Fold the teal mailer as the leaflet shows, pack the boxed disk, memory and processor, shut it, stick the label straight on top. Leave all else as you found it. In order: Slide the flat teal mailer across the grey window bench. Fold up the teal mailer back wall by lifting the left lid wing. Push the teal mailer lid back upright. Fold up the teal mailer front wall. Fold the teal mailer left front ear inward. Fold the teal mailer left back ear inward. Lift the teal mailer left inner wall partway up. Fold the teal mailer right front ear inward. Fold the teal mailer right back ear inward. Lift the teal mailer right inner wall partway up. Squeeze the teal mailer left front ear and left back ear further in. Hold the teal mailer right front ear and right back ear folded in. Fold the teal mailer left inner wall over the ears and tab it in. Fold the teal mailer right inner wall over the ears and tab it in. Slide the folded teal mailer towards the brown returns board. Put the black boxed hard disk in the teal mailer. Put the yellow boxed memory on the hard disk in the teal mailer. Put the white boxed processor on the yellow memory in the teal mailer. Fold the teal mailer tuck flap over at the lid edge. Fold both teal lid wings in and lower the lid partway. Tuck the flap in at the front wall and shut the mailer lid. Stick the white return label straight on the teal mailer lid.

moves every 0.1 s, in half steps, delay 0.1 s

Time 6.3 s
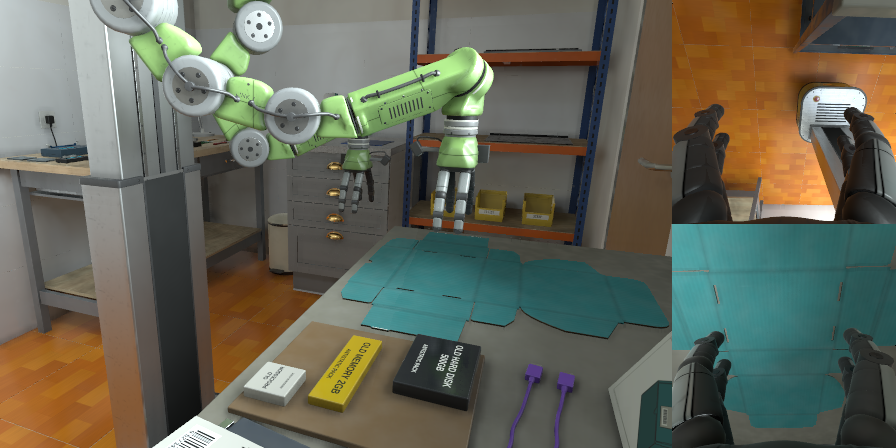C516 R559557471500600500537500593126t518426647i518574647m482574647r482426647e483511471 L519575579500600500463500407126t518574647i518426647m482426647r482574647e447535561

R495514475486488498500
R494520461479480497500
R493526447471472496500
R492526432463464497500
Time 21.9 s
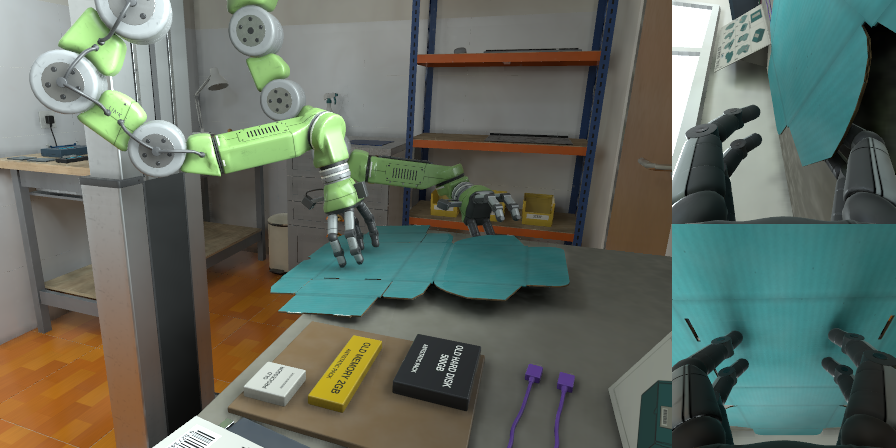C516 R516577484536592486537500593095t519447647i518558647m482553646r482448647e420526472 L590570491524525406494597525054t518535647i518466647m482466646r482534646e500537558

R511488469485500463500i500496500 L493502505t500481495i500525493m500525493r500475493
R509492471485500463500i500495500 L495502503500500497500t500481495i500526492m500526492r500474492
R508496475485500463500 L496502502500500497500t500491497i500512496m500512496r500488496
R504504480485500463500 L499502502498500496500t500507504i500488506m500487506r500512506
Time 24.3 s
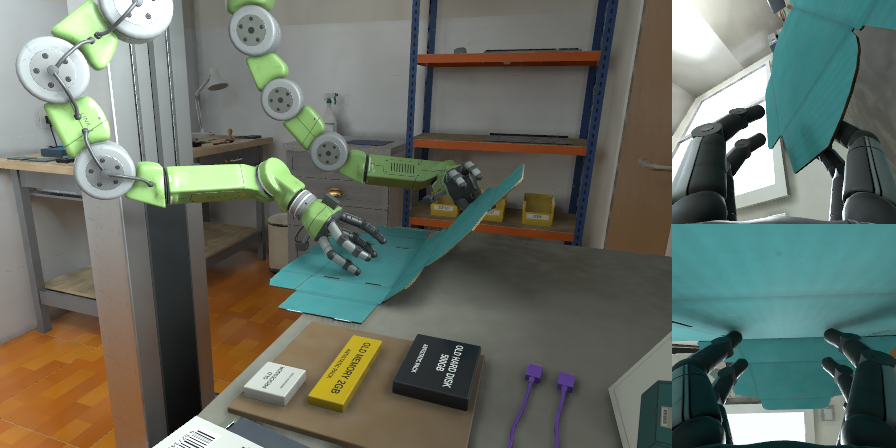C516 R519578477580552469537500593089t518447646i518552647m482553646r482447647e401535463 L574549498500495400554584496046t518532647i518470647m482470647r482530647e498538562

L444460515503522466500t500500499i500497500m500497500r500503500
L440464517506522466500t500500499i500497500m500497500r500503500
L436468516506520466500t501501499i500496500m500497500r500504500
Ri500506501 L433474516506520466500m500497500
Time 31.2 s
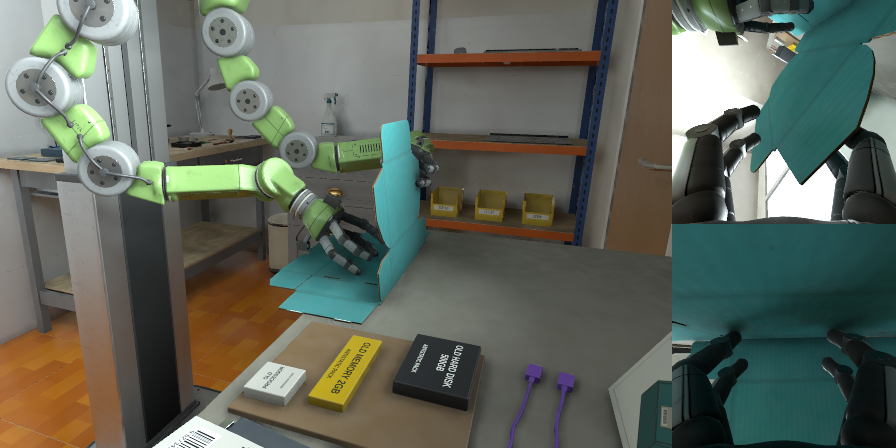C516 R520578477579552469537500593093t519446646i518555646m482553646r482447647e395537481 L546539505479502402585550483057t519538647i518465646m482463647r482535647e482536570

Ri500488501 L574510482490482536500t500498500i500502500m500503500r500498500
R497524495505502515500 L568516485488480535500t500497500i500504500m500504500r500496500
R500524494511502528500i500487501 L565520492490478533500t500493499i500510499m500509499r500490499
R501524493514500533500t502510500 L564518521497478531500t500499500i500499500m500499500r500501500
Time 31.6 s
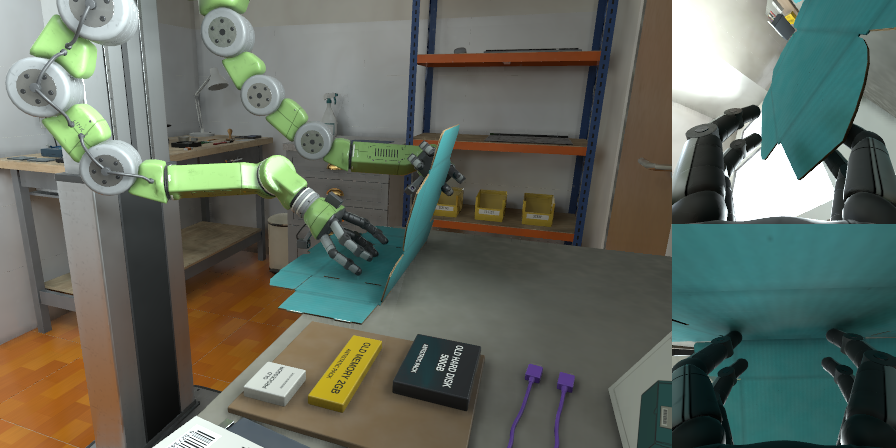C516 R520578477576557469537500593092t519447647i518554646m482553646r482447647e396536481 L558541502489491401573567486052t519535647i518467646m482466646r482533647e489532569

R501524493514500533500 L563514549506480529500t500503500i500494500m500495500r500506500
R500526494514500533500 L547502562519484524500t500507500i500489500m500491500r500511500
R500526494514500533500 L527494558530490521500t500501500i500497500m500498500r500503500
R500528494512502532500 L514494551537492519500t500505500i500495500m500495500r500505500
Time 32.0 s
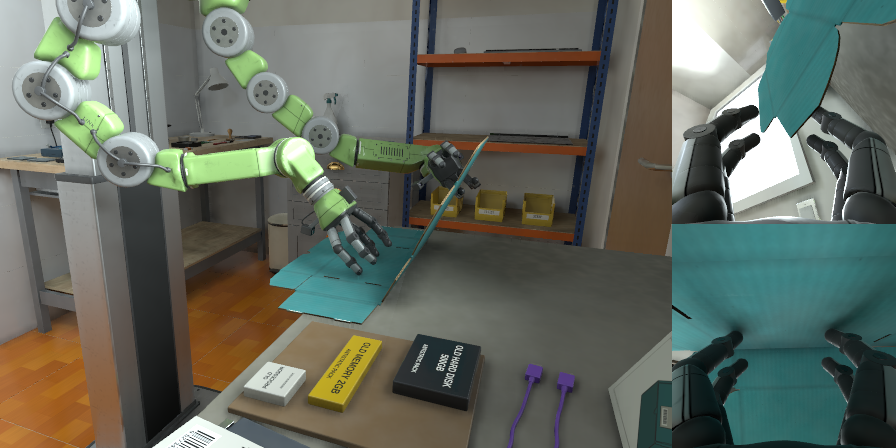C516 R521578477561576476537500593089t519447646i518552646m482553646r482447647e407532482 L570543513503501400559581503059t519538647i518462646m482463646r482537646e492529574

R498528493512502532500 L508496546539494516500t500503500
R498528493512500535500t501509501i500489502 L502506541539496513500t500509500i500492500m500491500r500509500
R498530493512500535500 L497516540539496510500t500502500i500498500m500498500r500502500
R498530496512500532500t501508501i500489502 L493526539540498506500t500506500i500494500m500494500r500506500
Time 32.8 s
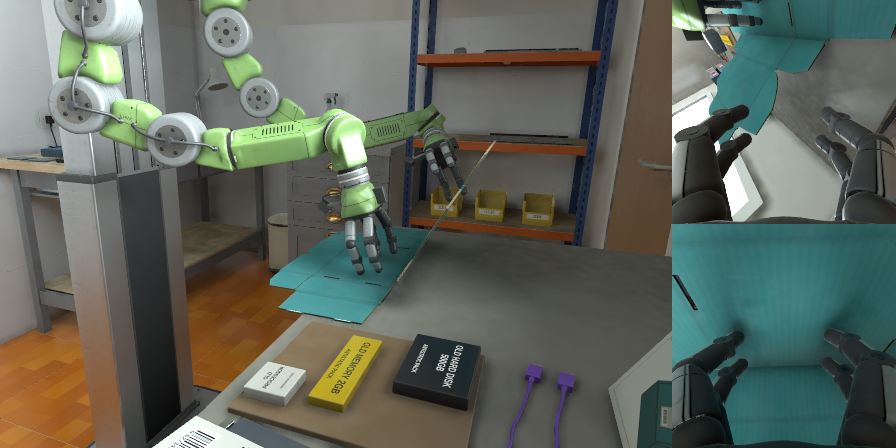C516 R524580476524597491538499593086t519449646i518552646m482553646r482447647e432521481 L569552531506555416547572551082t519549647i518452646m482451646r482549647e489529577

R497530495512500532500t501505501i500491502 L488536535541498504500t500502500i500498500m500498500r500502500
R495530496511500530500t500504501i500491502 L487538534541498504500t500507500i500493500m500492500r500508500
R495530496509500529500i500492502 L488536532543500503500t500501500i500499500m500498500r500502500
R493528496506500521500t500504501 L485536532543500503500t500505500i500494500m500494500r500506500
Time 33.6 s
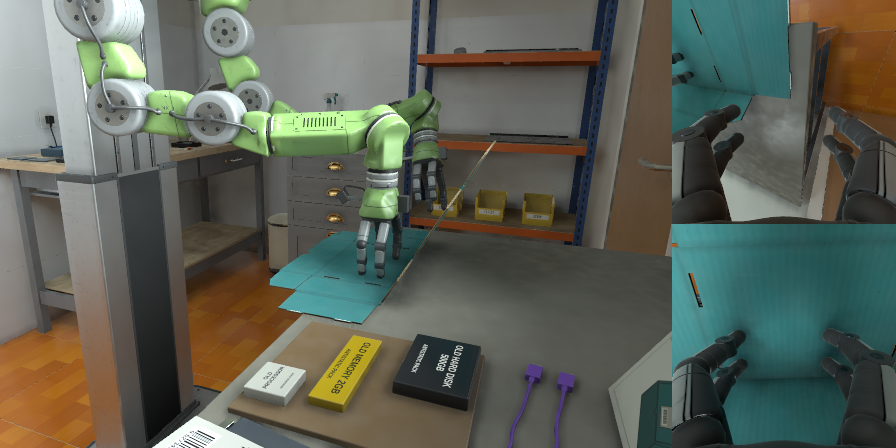C516 R525581476501600500538500593084t519450647i518551647m482553646r482447647e448513479 L562567545506590457542536583100t519558647i518442647m482442647r482558647e485530573

Rt499499500i500495501 L402522463535494493500t500514500i500486500m500486500r500514500
L389520454533494489500
Rt499498499i500496501 L386518454532494488500
Rt499497499 L384518460525494487500
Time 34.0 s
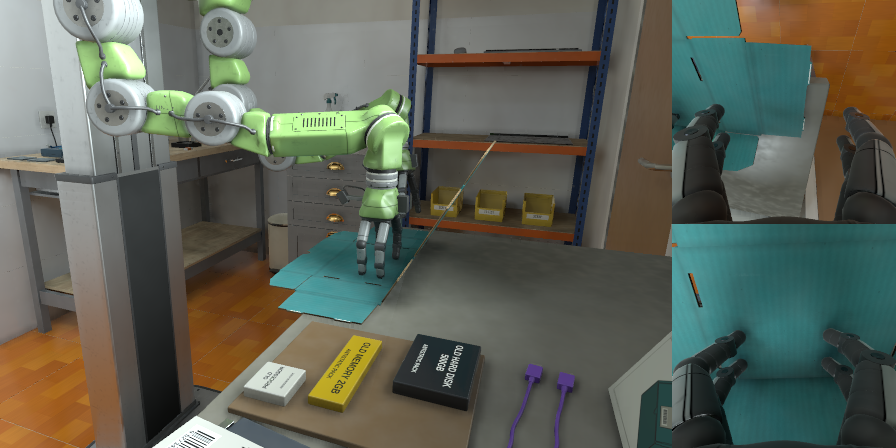C516 R525581476501600500538500593085t519450647i518551647m482553646r482447646e448513479 L542572539514597481539512591126t519574647i518426647m482426647r482574647e467539567

Re497508500 L383516470517496486500e390534514
Rt500498500i500496501 L380512483509496484500
L378510495502498483500
Ri500497502 L378508500499498480500
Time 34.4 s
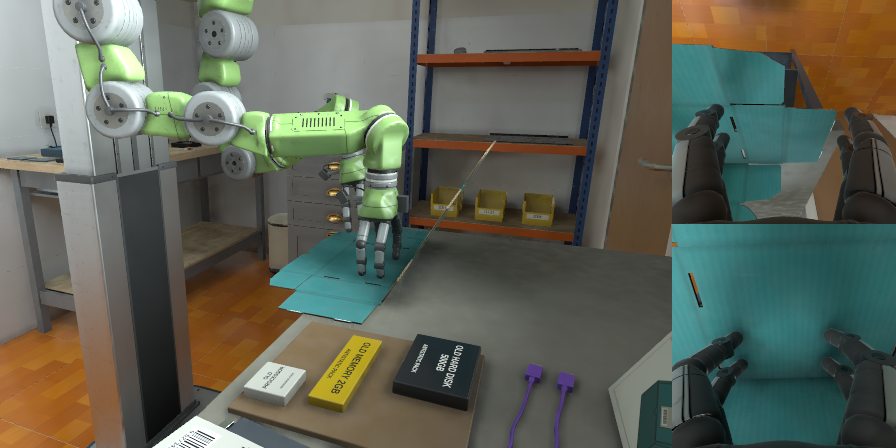C516 R525581475501600500538500593089t518447646i518552646m482553646r482447646e448513479 L518574534526596493536497593126t519574647i518426647m482426647r482574647e443546569

L379514499497500479500
L392532499497500482500
L416554499496500486500
Ri500498501 L466580494498500493500
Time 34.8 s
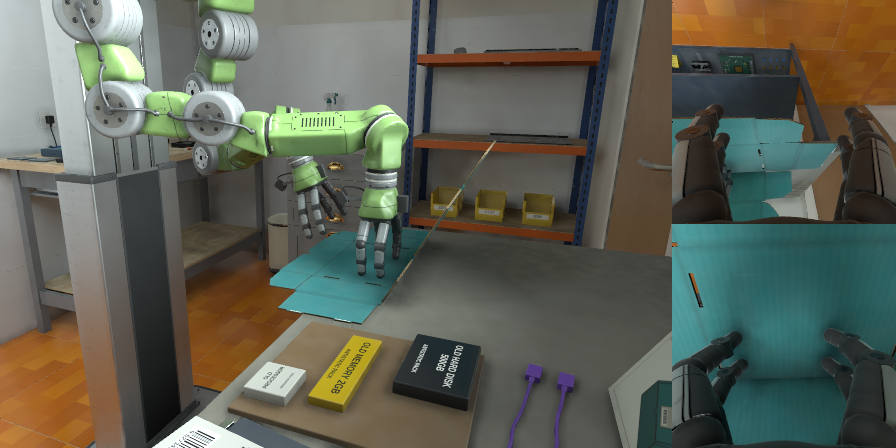C516 R525581475501600500538499593089t518447646i518552647m482553646r482448646e448513479 L496579535540591492535493594126t519574647i518426647m482426647r482574647e420545587

Rr500499501 L508592488
L522564487
L511526494
Ri500499501r500499501
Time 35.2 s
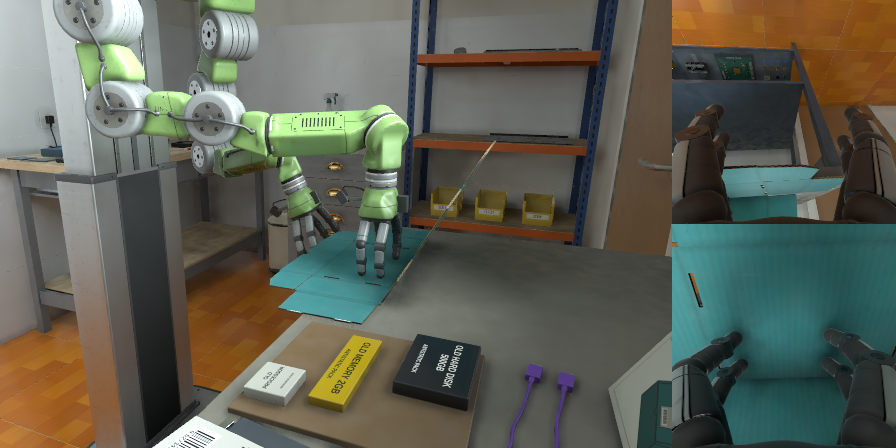C516 R525581475501600500538499593089t518447646i518552647m482553646r482447646e447513479 L496593533542591492534493594126t519574647i518426647m482426647r482574647e416545593

hold
Ri500499501
hold
Ri500500501r500498501 L503500497
L502502494
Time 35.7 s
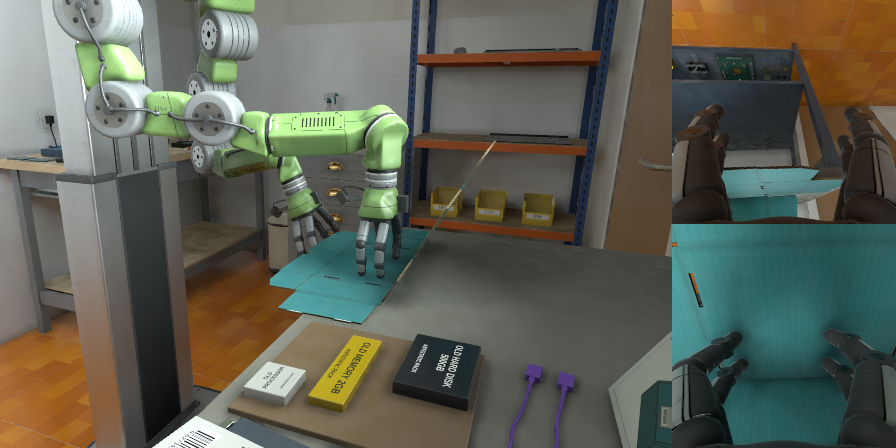C516 R525581475501600500538499593089t518447646i518552647m482553646r482447646e447513479 L496593533542591492534493594126t519574647i518426647m482426647r482574647e416545593

L502502494
Ri500501501
hold
hold
L504478498
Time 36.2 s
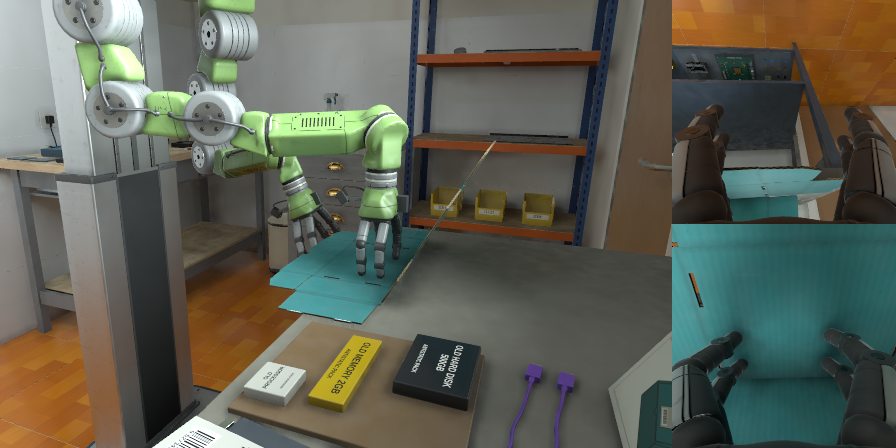C516 R525581475501600500538500593089t518447646i518552647m482553646r482448647e448513479 L496593533541591492534493594126t519574647i518426647m482426647r482574647e417545592

L505454497
Ri500502500r500497500 L510438495
L517434493500500506500
L530436486501500514500
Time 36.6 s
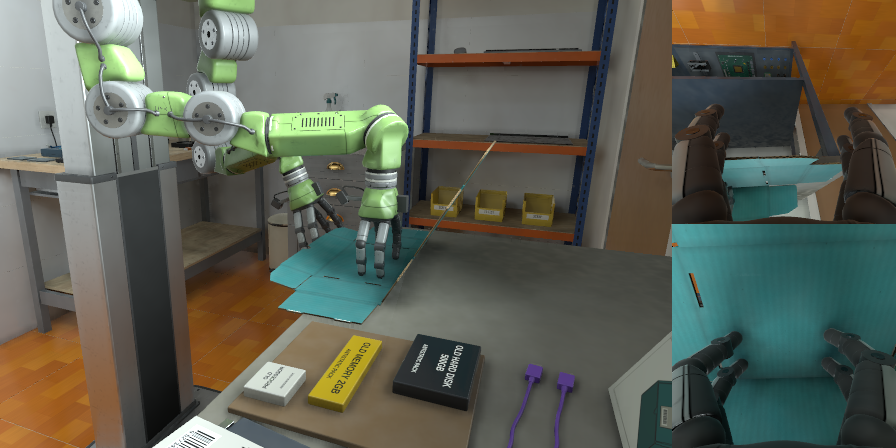C516 R525581475501600500538500593090t518447646i518552646m482553646r482448646e448513479 L497584532541591492535493593126t519574647i518426647m482427647r482574647e419545589

R489524498i500502501 L544440480502500523500
Rr500496501 L555450476502500528500
L565458474502500531500e603488415
L570472474502500525500m500499499e603484427
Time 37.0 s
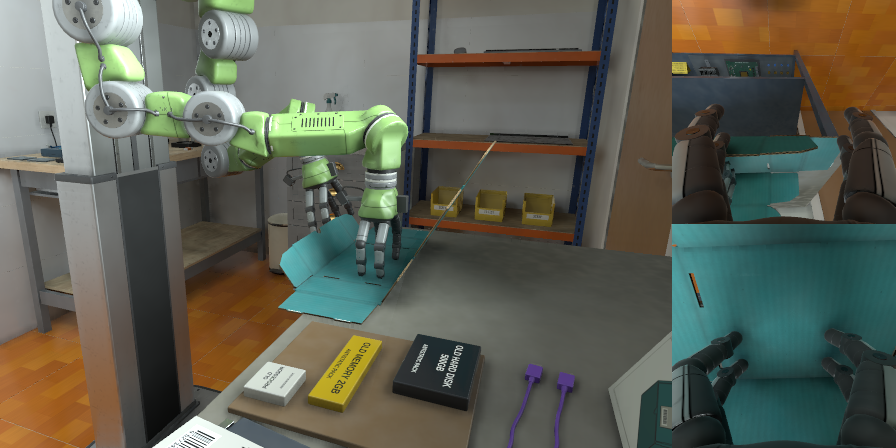C516 R525581475501600500538500593090t518447646i518553646m482553646r482448646e447513479 L505574529526596493538497593126t519574647i518426647m482427647r482574647e435545573

Ri500502501 L572486472501498517500
L569504472
Rr500494500 L562514474m500499500
L540514482
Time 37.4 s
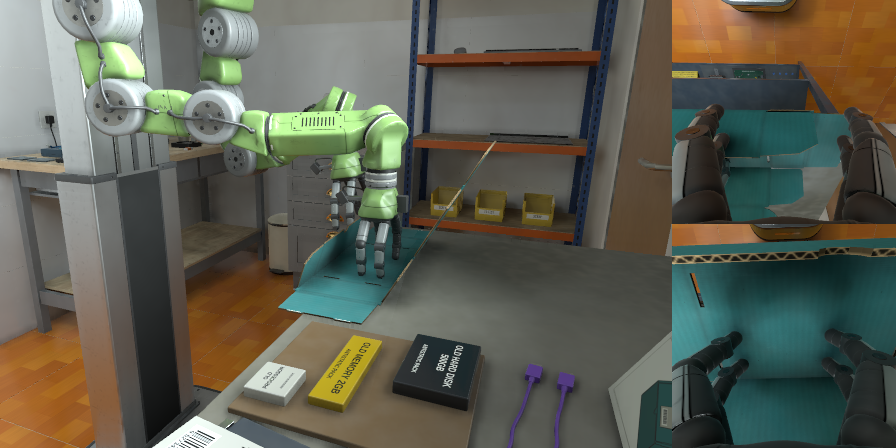C516 R525581475501600500538500593090t518447646i518553646m482553646r482448647e447512479 L516572525516599493539500592126t519574647i518426647m482426646r482574647e447543566

hold
hold
Ri500503501 Lm500503501
Rr500494500
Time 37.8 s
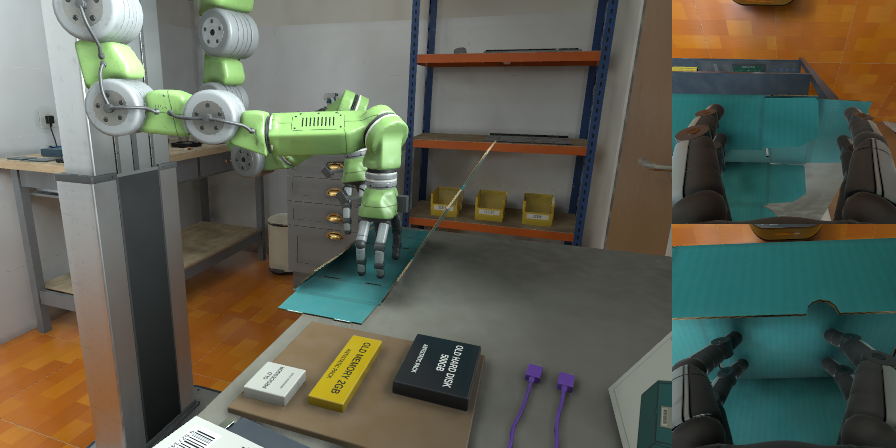C516 R525581475501600500538500593090t518447646i518552646m482553646r482448647e447512479 L521573523516598493538501592126t519574647i518426647m482424646r482574647e451543563

hold
Rr500493500 Lm500504502
hold
L496502502m500504502
L460494516503498497500m500505502
Ri500504501r500492500 L426488534504498493500
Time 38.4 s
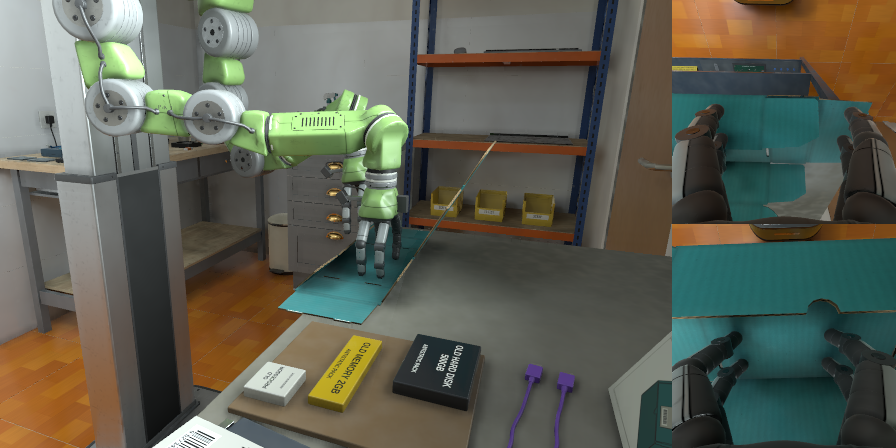C516 R525581475501600500538500593090t518447646i518552647m482553646r482448646e447512479 L520573523516598492538501592126t519574647i518426647m482424646r482574647e451543564

L415490556511496491500m500505502
L432496573516494490500
L471504589522494490500m500499500
Rr500492500 L508512597523494488500m500498499
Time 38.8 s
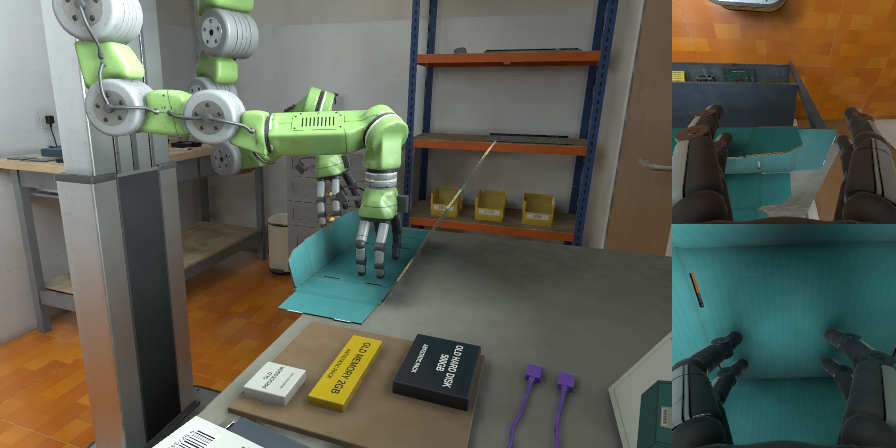C516 R525581475501600500538499593090t518447646i518552647m482553646r482448647e448512479 L506571538524597502535489593126t519574647i518426647m482429648r482574647e433544575

L539516589519494487500m500497499
Rr500491500 L556516570513496485500
Ri500505500 L566512528502498486500
L569508488492500488500
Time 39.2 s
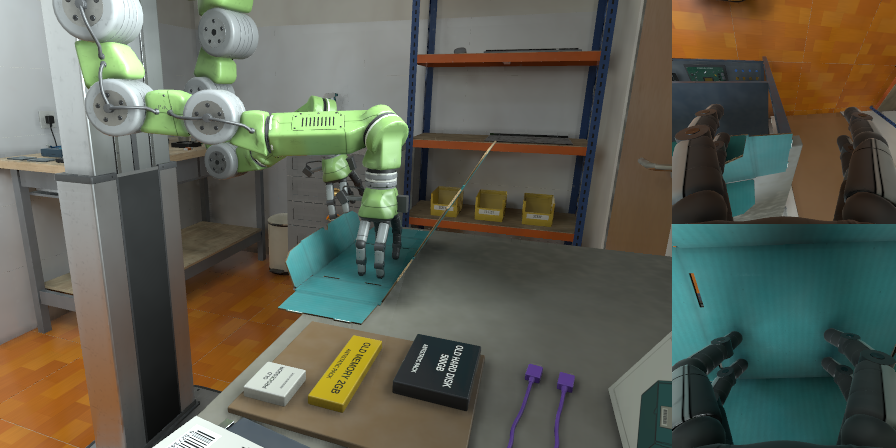C516 R525581475501600500538499593090t518447646i518552647m482553646r482447647e447512479 L515574552532594511531479593126t519574647i518426647m482426647r482574647e431546575

L564506460487504497500e550508479
L556506445485506505500e562504474
L539502433487506515500e569494470
Ri500506500 L526500424489504522500m500500499e575486465
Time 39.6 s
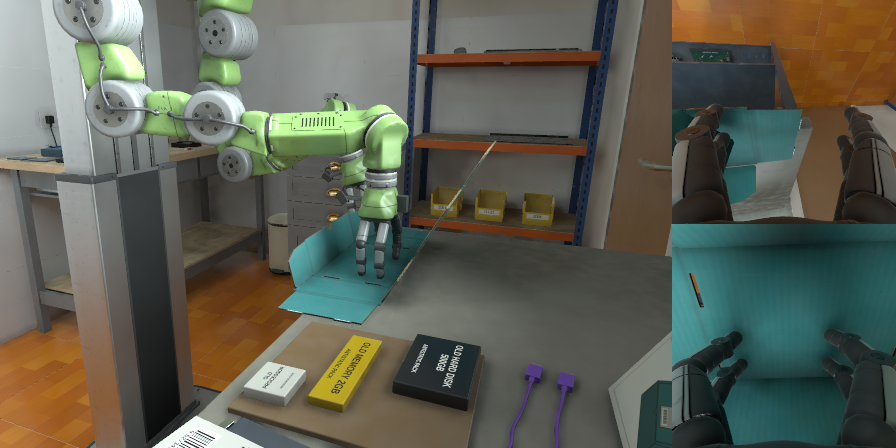C516 R525581475501600500538500593090t518447646i518552647m482553646r482447647e447513479 L527575542530595500534489593126t519574647i518426647m482427647r482574647e444547569

L514500420492504528500
L507498424494504529500
L502496449m500498499
L503496484498500509500t500499500
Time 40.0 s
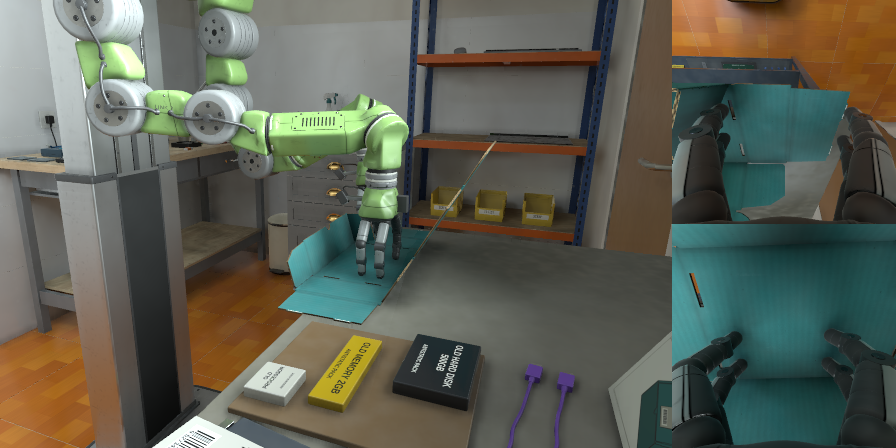C516 R525581475501600500538500593090t518447646i518552647m482553646r482447647e447512479 L529575528514599495538499593126t519574647i518430648m482427646r482574647e455543563

L522496535i500495498
Ri500506500 L547490575502500504500i500497498m500502501r500499500
Ri500506500 L562488593503500505500m500501501
L569488589503500505500i500501500m500502501
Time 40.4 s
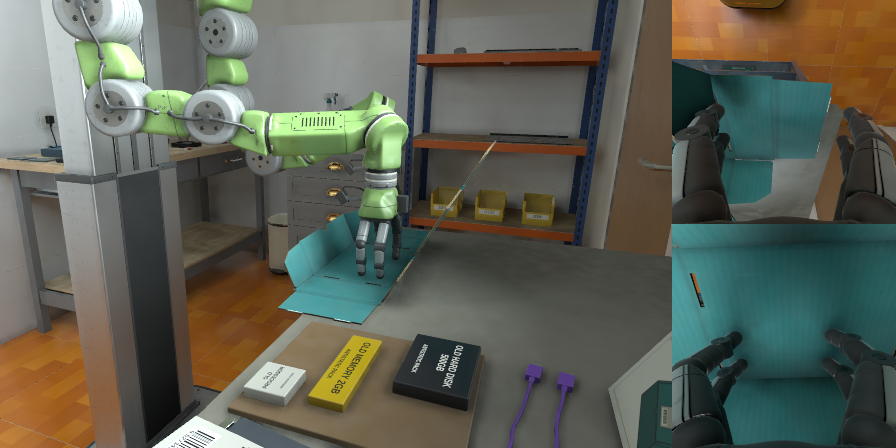C516 R525581475501600500538500593090t518447646i518553646m482553646r482447647e447512479 L535574537511599496538500593126t519573647i518426647m482427647r482573647e460541563

L582490552500500500500m500500499
L596494509500500494500m500500499
L606496475498500490500m500499500
Ri500507500 L609498460496500489500m500501500
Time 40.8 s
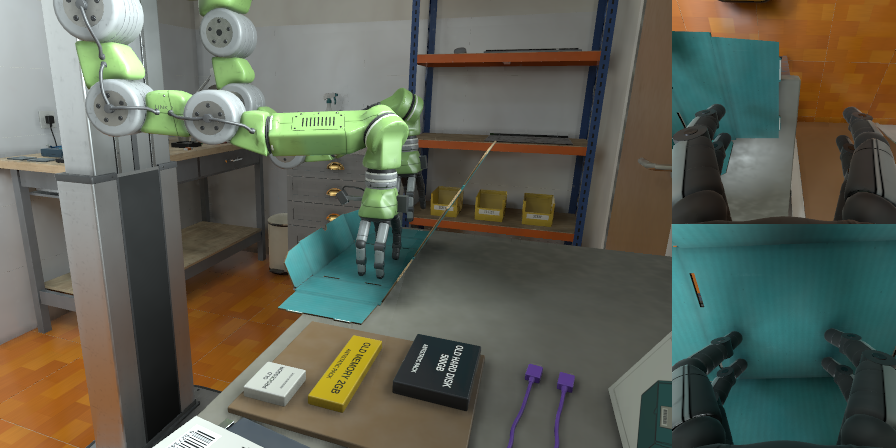C516 R525581475501600500538500593090t518447646i518553646m482553646r482447647e447513479 L553572546510599495538501593126t519573647i518427647m482428646r482573647e474537564

Rr500493499 L606500454498500487500t500496501i500506502m500507502r500494502
L604500453498500487500t500498500i500501500m500501500r500499500
L591500444496500486500t500497500i500505501m500504501r500496501
L568500437496500486500t500500499i500499499m500499499r500501499
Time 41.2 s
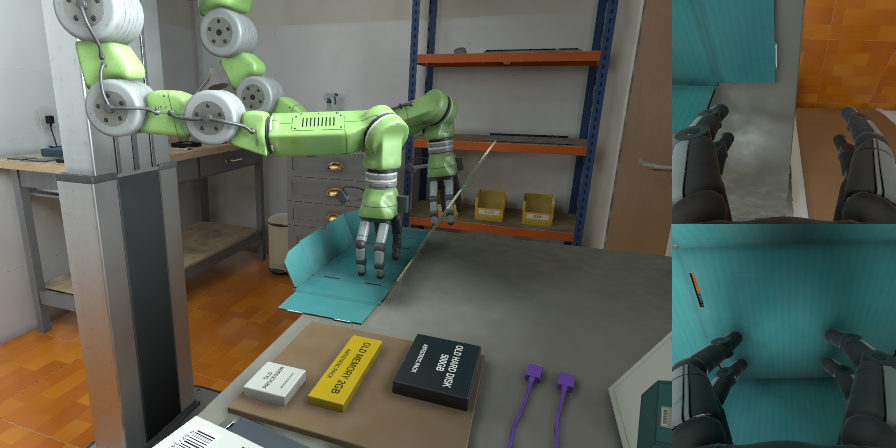C516 R525581475501600500538500593090t518447646i518553646m482553646r482447646e447513479 L575573537516598493538501593125t519571647i518430648m482431647r482570648e490528560

L507502446496500489500t500498501i500503501m500504501r500497501
Rr500493500 L451502465t500492502i500512503m500513503r500488503
L418504490497500497500t500497499i500502499m500501499r500498499
L417502505494500500500t500495500i500506501m500506501r500494501
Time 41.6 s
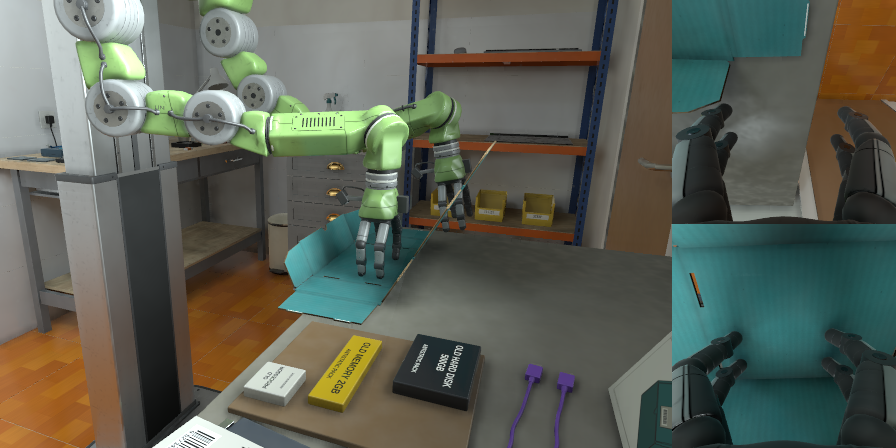C516 R525581475501600500538500593090t518447646i518553646m482553646r482447646e447513479 L574573528522597491538500593112t519565649i518437649m482438649r482563649e490527556

L416512502492502503500t500486502i500519502m500520502r500480502
L418514487490504502500t500481502i500526501m500528501r500473502
L424510471490504502500t500475500i500536497m500538497r500463498
Re500506500 L430508458492504503500t500481498i500526495m500527495r500473496e455528500
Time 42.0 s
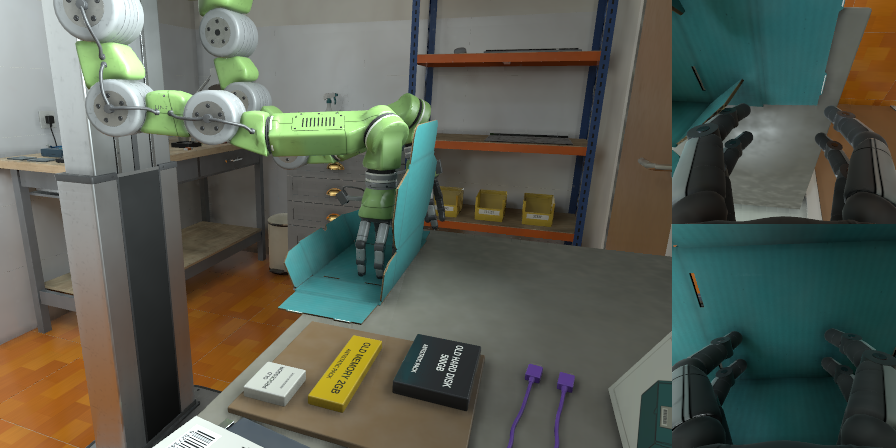C516 R525581475501600500538500593090t518447646i518553646m482553646r482446646e447513479 L556574527521596483539507592065t519545650i518465650m482465649r482537650e473538560

Rr500494501 L436508445496502505500t500508497i500481496m500482497r500516496
L448506441t500521498i500460497m500466499r500532498
Ri500507501 L469502460500500503500i500455495r500531498
Li500477496m500480498
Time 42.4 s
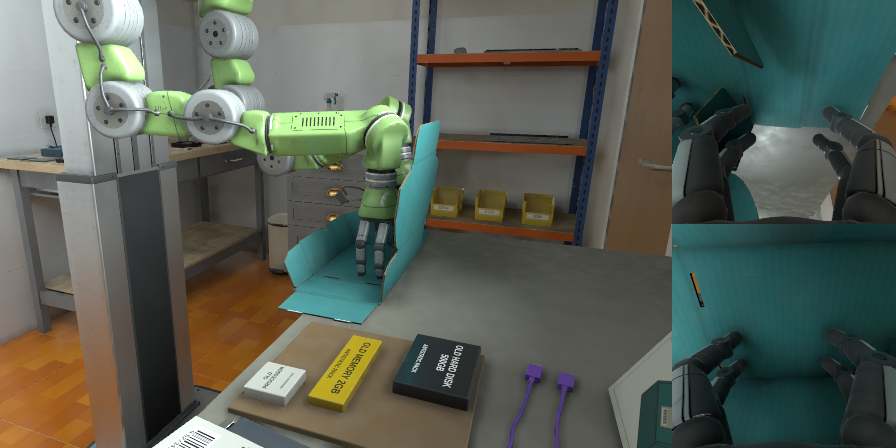C516 R525581475501600500538500593090t518447646i518553646m482553646r482447647e447512479 L545575517519596482539510591100t519557647i518440646m482449648r482554648e468541558

Li500498500m500487498
L501500498t500499500i500509502m500493499r500499500
Ri500507500 Li500510502r500499500
hold
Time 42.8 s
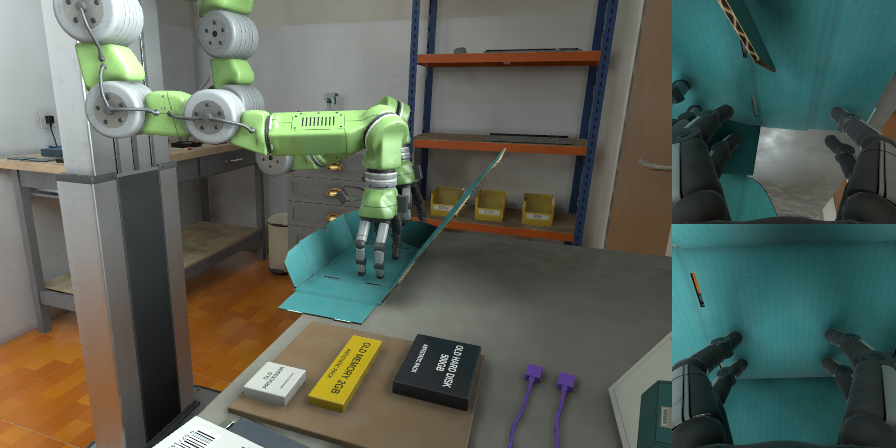C516 R525581475501600500538500593090t518447646i518553647m482553646r482447647e447512479 L545575517518596481539510591102t519558647i518440646m482440646r482558646e468540558

Lm500498499
Lm500499499
hold
Lm500499500
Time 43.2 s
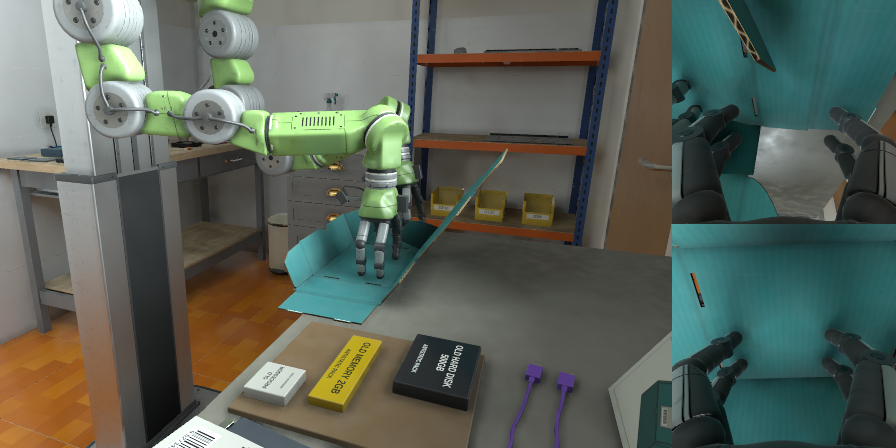C516 R525581475501600500538500593090t518447646i518553647m482553646r482447647e447512479 L545575517518596481539510591099t519557647i518443646m482441646r482557646e468540558

Lm500499500
Ri500507499 L500500506499500502500t500498499i500503500m500503500r500497500
L501498530495502506500t500497500i500506501m500507501r500494501
Rr500493499 L501496554489504509500t500490501i500516501m500517502r500484501
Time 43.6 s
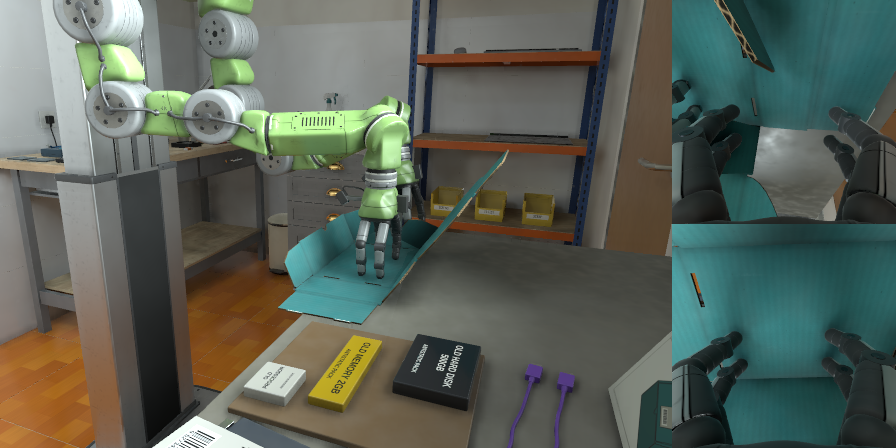C516 R525581475501600500538500593091t518447646i518553646m482553646r482447647e447512479 L545575519517596480540512591095t519556646i518445646m482444646r482555647e468540559

L502494568488504511500t500480500i500530499m500531499r500470499
L501494572487504512500t500480499i500529497m500529497r500472497
L501496569487504512500t500477496i500530493m500530493r500470493
L498496570487502512500t500508500i500484501m500484501r500516501
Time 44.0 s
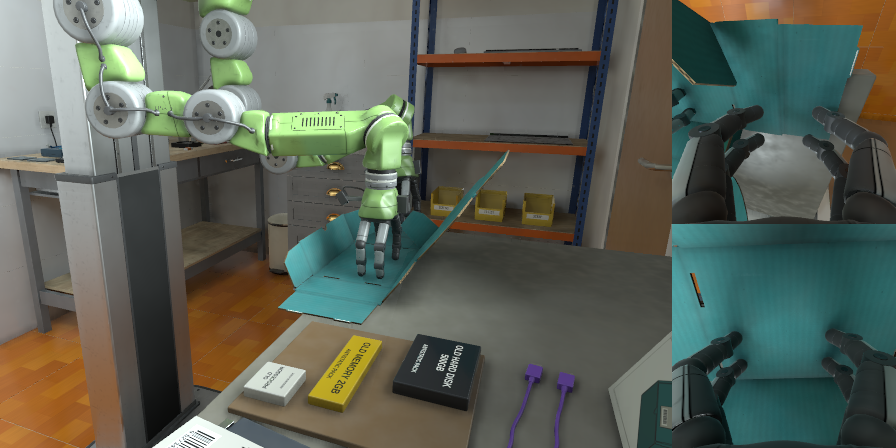C516 R525581475501600500538500593091t518447646i518553646m482553646r482447646e447512479 L545574531509595471541523588046t519536646i518473645m482473645r482527645e469540564

L494494569481500516500
L485496569474496517500t500502502i500489503m500490503r500510503
L481496565470492519500t500497500i500498500m500499500r500501500
Ri500507501m500500501 L477498560470492519500t500501499i500498499m500498499r500502499
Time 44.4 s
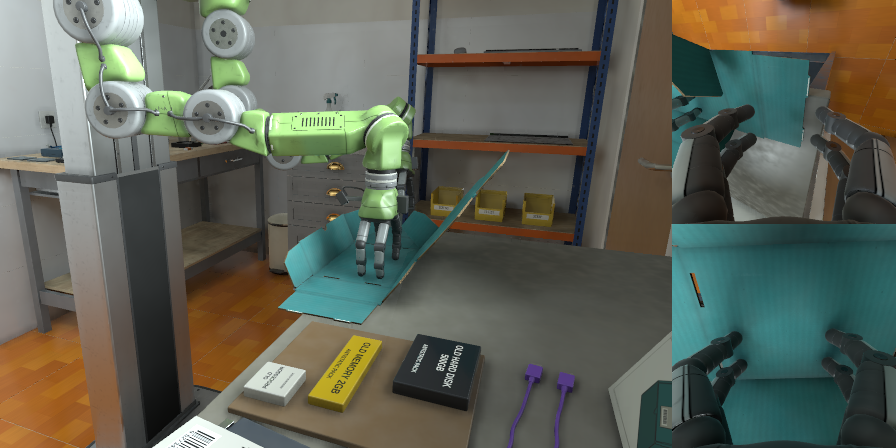C516 R525581475501600500538500593091t518447646i518553646m482553646r482447646e447512479 L542573547499589454535543583059t519537647i518463647m482463647r482537647e469538574

Rr500494501 L476498556469492521500t500505499
L474498554469492521500t500502500i500498500m500498500r500502500e501492535
L473498556469490521500e501488535
Ri500507500e497516500 L476502556469490521500t500497500i500503500m500503500r500497500
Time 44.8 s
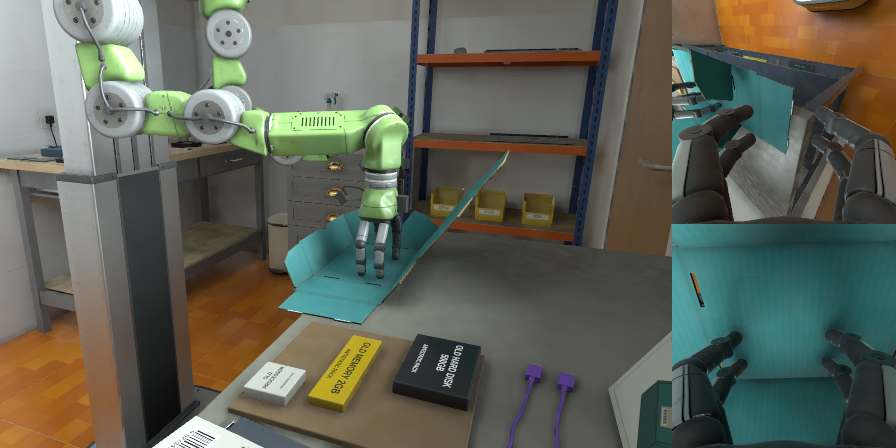C516 R525581475501600500538500593090t518447646i518553647m482553647r482447647e447512479 L537572558491576435522565573066t519541647i518459647m482459647r482541647e469536581

L478512550469492521500t500496500i500506500m500505500r500495500
L480530538470494516500t500490499i500515498m500514498r500486498
Rr500494500 L488556516475496510500t500499500i500501500m500501500r500499500
Rm500500499 L496580499481498507500t500491499i500511498m500512498r500488498
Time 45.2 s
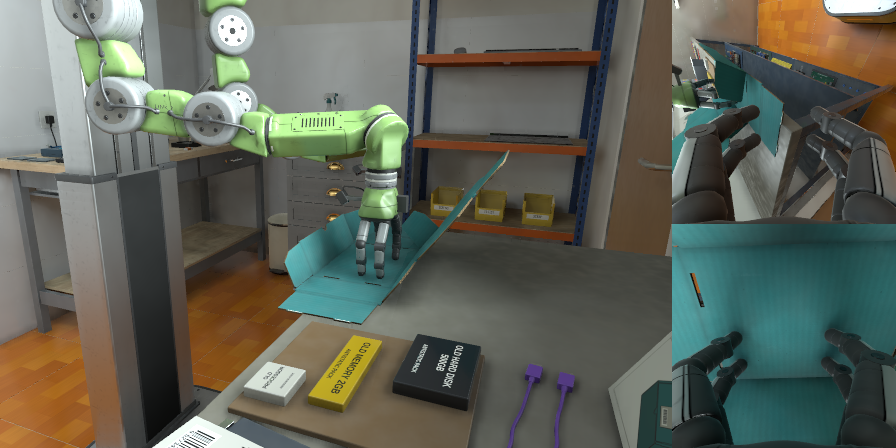C516 R525581475501600500538500593090t518447646i518553647m482553647r482447647e447513479 L533575566487560421511580559050t519534646i518468646m482467646r482533646e470534586

L500592487483500504500t500499501i500498501m500499501r500501501
L502586489487500502500
L499554492494500500500r500504501
Lt500501500
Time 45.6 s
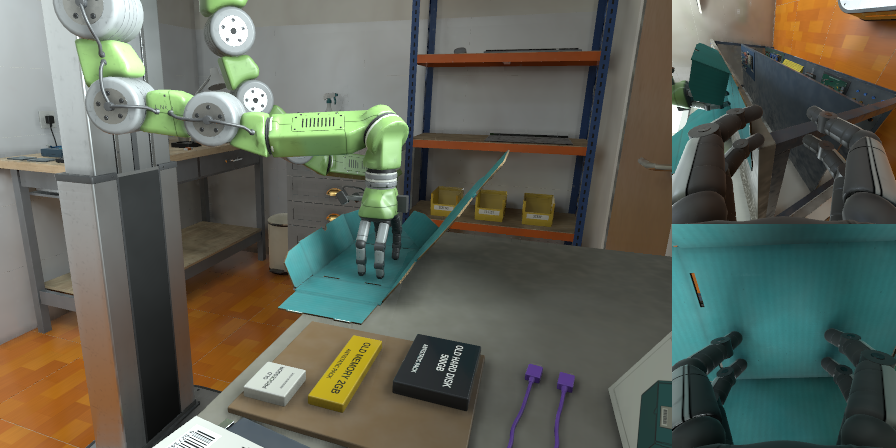C516 R525581475501600500538500593090t518447646i518553647m482553646r482446647e447513479 L533592564484550415508587549049t519533647i518468647m482468647r482532647e475537589

L500502497
Rr500495499
hold
L498500493
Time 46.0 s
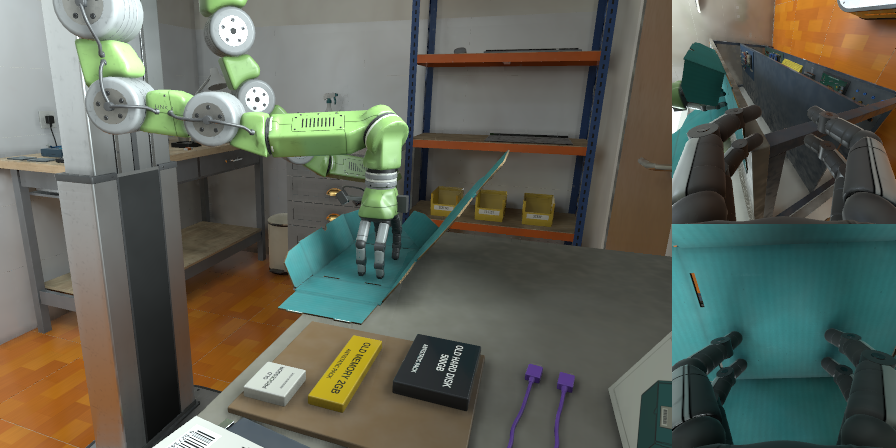C516 R525581475501600500538500593090t518447646i518553647m482553646r482446646e447513479 L533593564485550415509586549050t519533647i518467647m482467647r482533647e475538589

Ri500508499r500495500 L489508470
L482512447497500500500
L479500439494500500500
Rt501501500r500496501 L482480447493500502500
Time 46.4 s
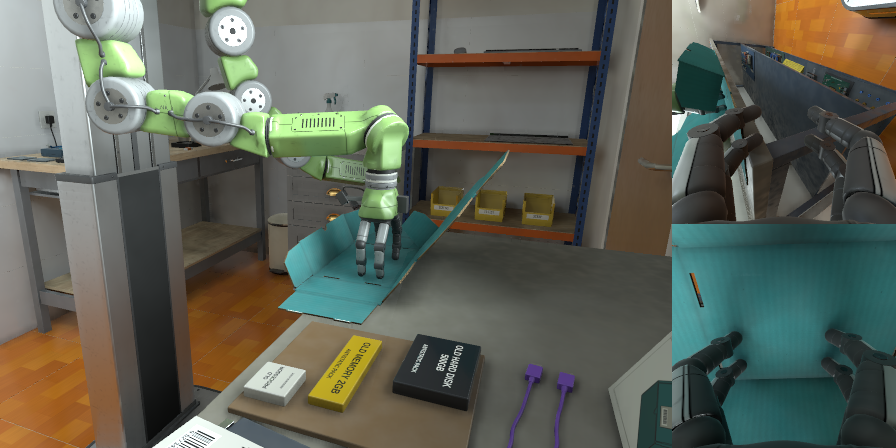C516 R525581475501600500538500593090t518447646i518552646m482552646r482445646e447513479 L531594556485549414509587548050t519533647i518467647m482471646r482533647e471540585

Ri500508500 L486458458490502502500
Rm500502501r500502501 L487442463489504504500m500491502
Ri500509501r500505501 L489434464490508502500m500489502
Rm500503501r500506501 L489434461496512502500m500491501
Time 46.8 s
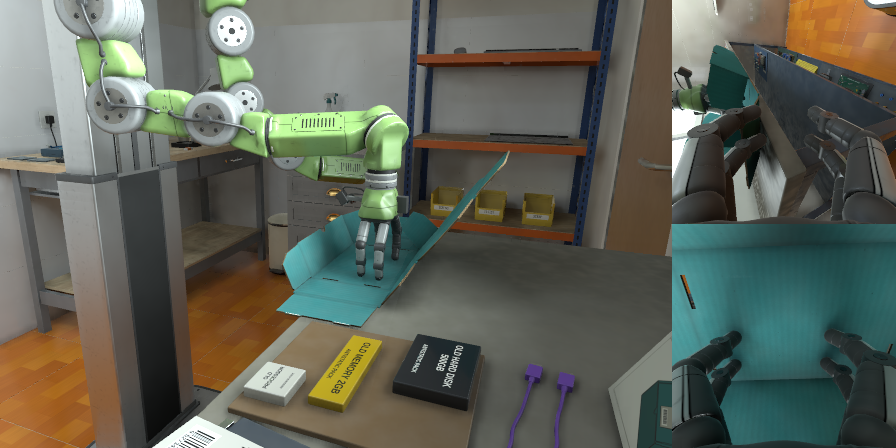C516 R525581475501600500538499593091t519447646i518553646m482552646r482440646e447513479 L528583550483541411508591541050t519533647i518467647m482468647r482533647e468540583

Rr500507502 L488436458499514502500
Ri500501500m500499500r500504501 L487442454500514500500
Rt500504501i500492501m500492501r500509502 L482450447500512500500
Rt500508500i500485500m500486500r500515501 L479458442503510500500m500499500
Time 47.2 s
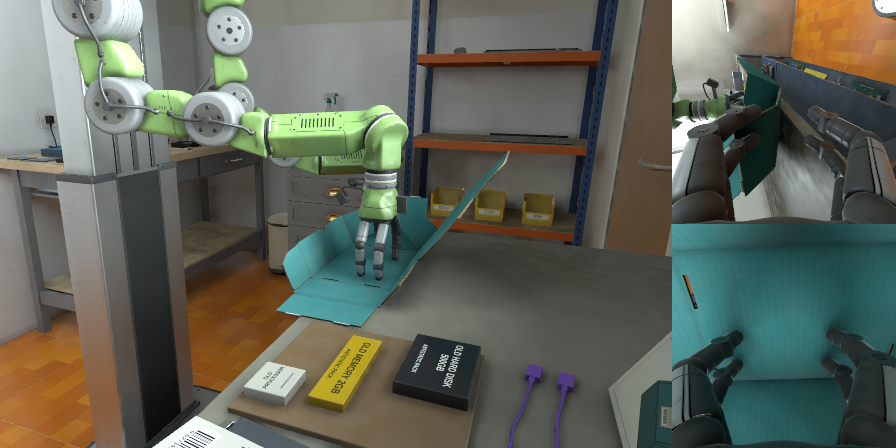C516 R524581475501600500538499593091t519447646i518554646m482553647r482441646e447513479 L526572542476541412511591540050t519533647i518467647m482464647r482533647e467538580

Rt500510500i500483500m500484500r500518501 L476466437503508500500m500501500
Ri500486500m500487500r500516501 L475476434
Rt500504501i500492501m500493501r500512501 L474484435503502500500
Rt500500501i500497501m500499501r500508501 L476490442504502498500m500501501
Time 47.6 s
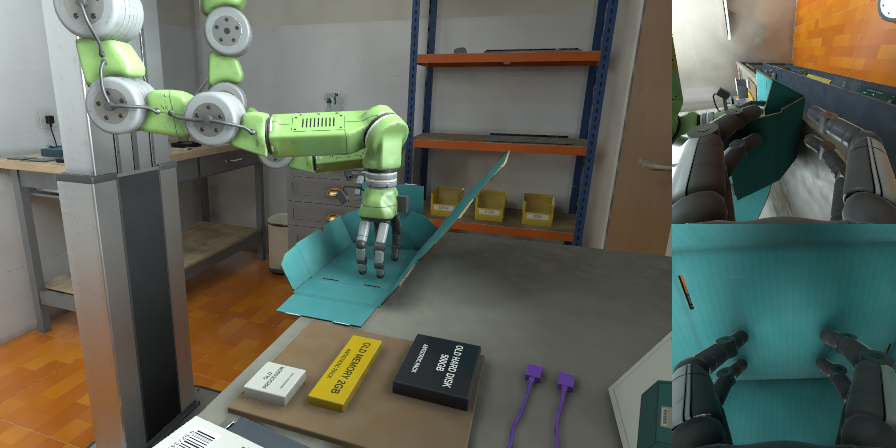C516 R525581476501600500538500593077t519454646i518547646m482545646r482447646e447513479 L521566530472543414513591541050t519533647i518467647m482465647r482533647e463538576

Rt500498501i500499501m500501501r500506501 L481496452507502498500
Rt500496500i500500501m500502500r500504500 L486500461507500498500
Ri500501500m500503500r500503500 L493500478m500502500
Rt500494499i500502500m500504500r500502500
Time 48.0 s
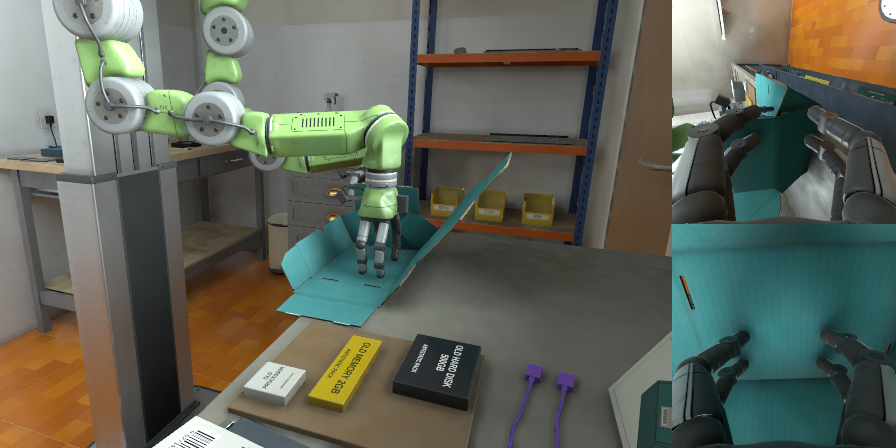C516 R525581475501600500538500592077t519455647i518548646m482546647r482449646e447513479 L517565521472547416514588544050t519533647i518467647m482466647r482533647e458540573

Rt500494500r500501500
Ri500502501 L500502497
Ri500502501m500504500r500500501
Rr500499501
Rt500498500 Lm500502499
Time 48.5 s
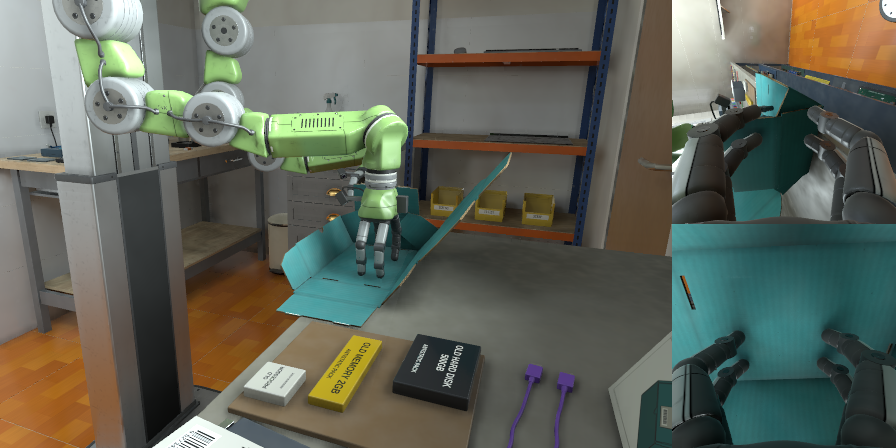C516 R525581475501600500538500592083t519450647i518549646m482548646r482449646e447513479 L517565521473546416514589544050t519533647i518467647m482466647r482533647e458540573

hold
Ri500503501
L498500499
L502502507
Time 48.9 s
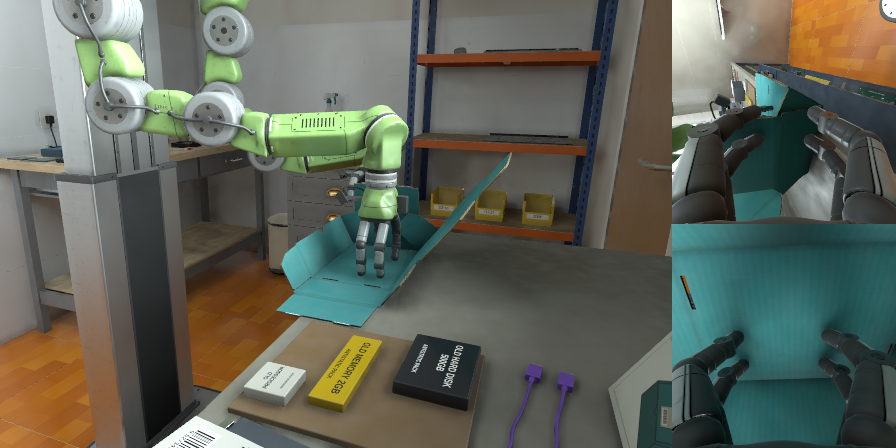C516 R525581475501600500538500593085t519448647i518549646m482550646r482449646e447513479 L517565521473546416514589544050t519533647i518467647m482468646r482533647e458540573

L516504546504500498500m500499501
L532506583507502498500t500503500i500497500m500496501r500503500
L544498599511502496500
L549490596515504495500t500501500i500498500m500496500r500502500
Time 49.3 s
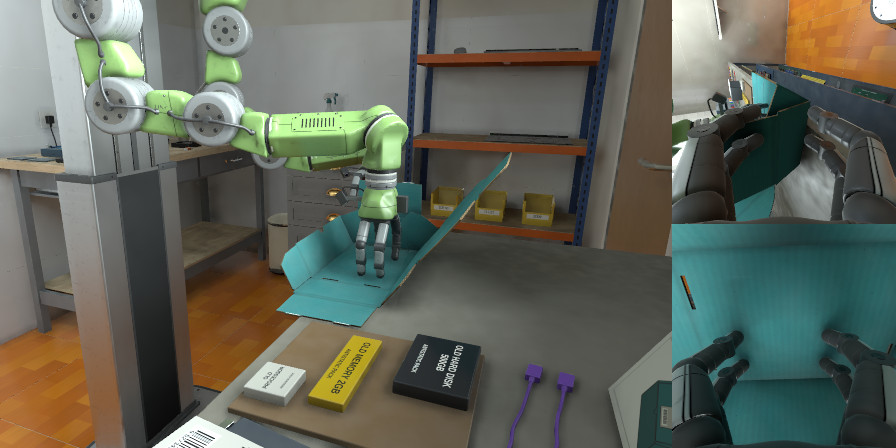C516 R525581475501600500538500593085t519448647i518549646m482550646r482449646e447513479 L520566529473548417515587546051t519534647i518466647m482467647r482533647e461538575

L559474585521506491500t500504500i500496500m500494500r500504500
L565458572528506489500t500502500i500498500m500497500r500502500
L570440545535506488500t500505500i500495500m500495500r500505500
R490518499 L570432513539504486500t500502500i500498500m500499500r500502500
